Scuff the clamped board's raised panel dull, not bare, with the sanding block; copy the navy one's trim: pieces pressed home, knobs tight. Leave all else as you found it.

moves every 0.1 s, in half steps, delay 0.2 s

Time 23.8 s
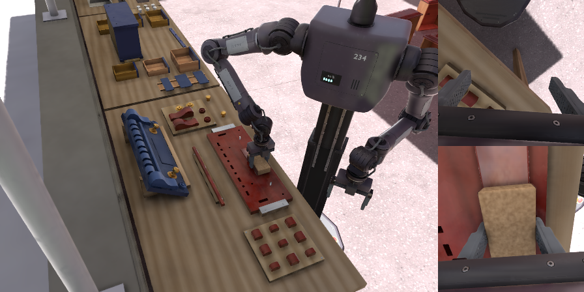C543 R543780524500600500593500537060e495663568 L615752446500600500589500454110e683703506

R459510598
R466510580
R478510550
R490510522
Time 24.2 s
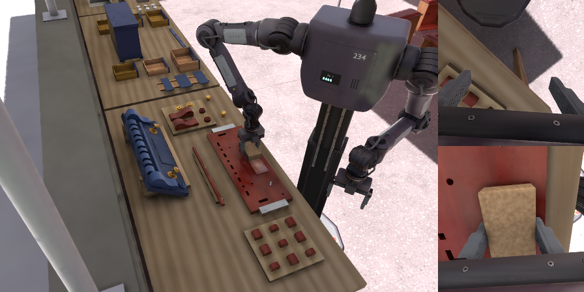C543 R535780544500600499593500537060e492650570 L615752447500600500589500454110e683703506

hold
hold
R508510481
R520512448
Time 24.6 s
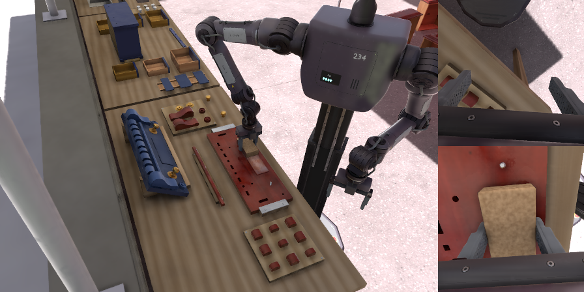C543 R535780545500600499593500537060e492649570 L615752447500600500589500454110e683703506

R534512412
R541512395
R544512387
R540512390e524588471
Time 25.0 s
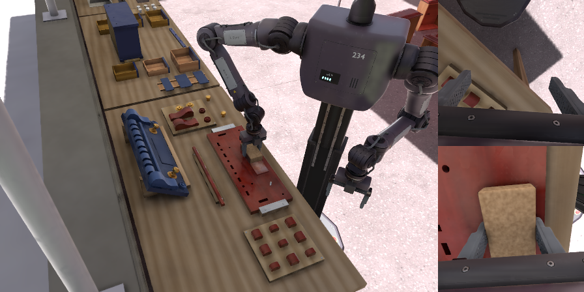C543 R541780531500600501593500537061e494660569 L615752447500600500589500454110e683703506

R534512402
R527512424
R507512483
R483512539
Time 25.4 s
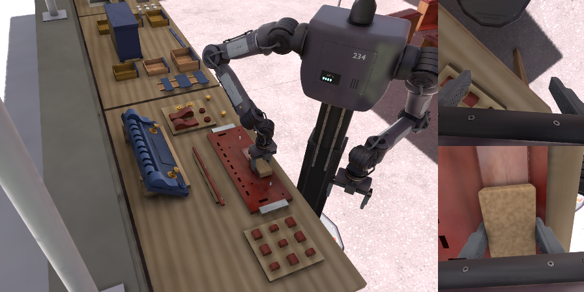C543 R548780511500600501593500538060e499676563 L615752447500600500589500454110e683703506

R466512583
R456512605
R453512613
R453512613
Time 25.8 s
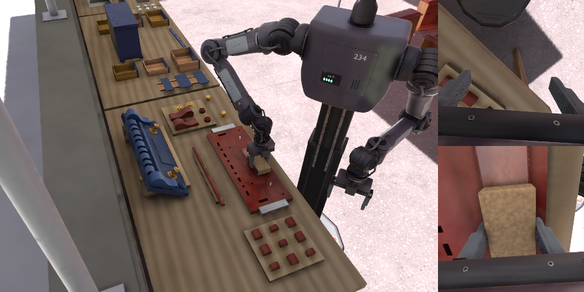C543 R543780524500600499593500537061e495663567 L615752446500600500589500454110e683703506

R458512599
R466512576
R490512522
R513512466
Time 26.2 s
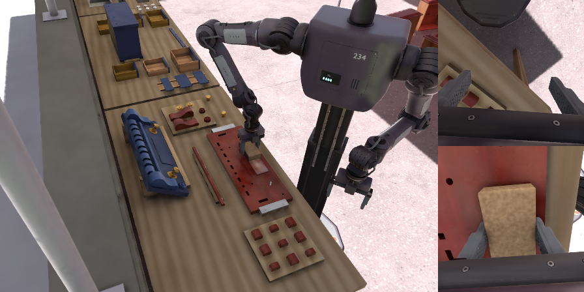C543 R536780543500600499593500537060e492650569 L615752447500600500589500454110e683703506

R533512418
R541512395
R541512388
R540512390
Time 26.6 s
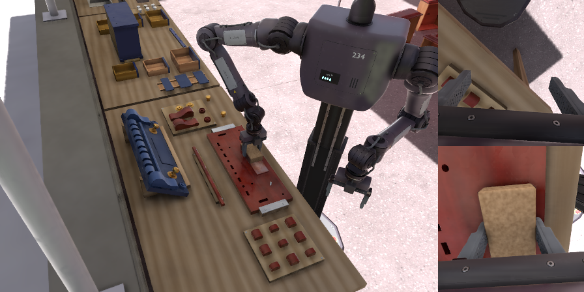C543 R541780531500600501593500537061e494660568 L615752447500600500589500454110e683703506

R537512402
R528512425
R505512482
R483512539
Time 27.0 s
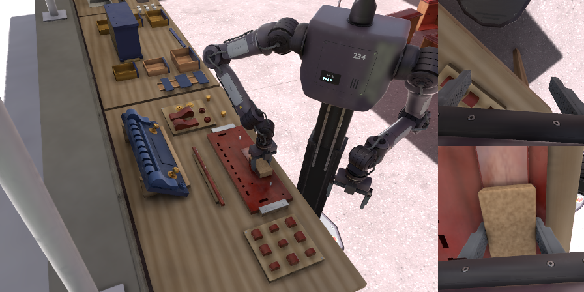C543 R549780511499600501593500538060e500676563 L615752447500600500589500454110e683703506

R465512585
R455512607
R452512615
R455512612
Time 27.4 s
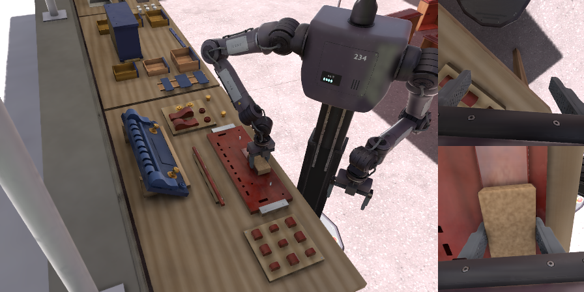C543 R543780524500600499593500537061e495663568 L615752446500600500589500454110e683703506

R459512598
R466512576
R488512521
R513512466
